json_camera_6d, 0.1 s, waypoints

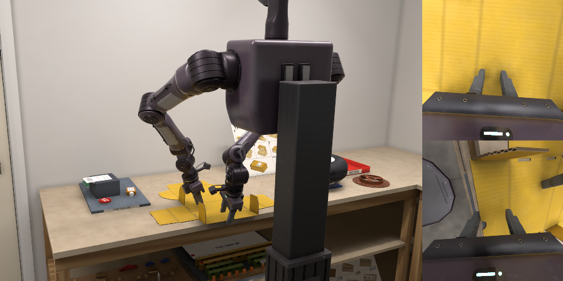R 60 296 1623, -18 80 57, -37 -59 72, 51. L -49 271 1761, 27 87 41, 43 27 -86, 30. Base. Camera 664, 1 -98 -22
{"right": {"position": [0.060, 0.296, 1.623], "rotation": [-0.911, 0.081, -0.405, -0.371, -0.591, 0.716], "gripper": 0.051}, "left": {"position": [-0.049, 0.271, 1.761], "rotation": [0.859, -0.411, 0.305, 0.435, 0.271, -0.859], "gripper": 0.030}, "base": [0.000, 0.000, 0.000]}

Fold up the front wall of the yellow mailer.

{"right": {"position": [0.055, 0.276, 1.623], "rotation": [-0.917, 0.070, -0.393, -0.355, -0.594, 0.722], "gripper": 0.034}, "left": {"position": [-0.049, 0.274, 1.762], "rotation": [0.853, -0.411, 0.322, 0.451, 0.270, -0.851], "gripper": 0.030}, "base": [0.000, 0.000, 0.000]}
